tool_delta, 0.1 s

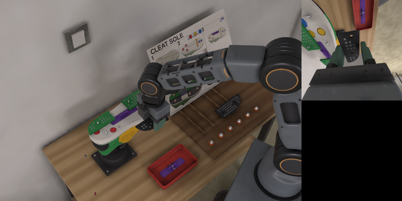R 0 859 636, 0 100 0, 63 0 -78, 46. Camera 1118, -1 77 64, 100 1 0

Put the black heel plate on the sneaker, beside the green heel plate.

R448464496500499500494
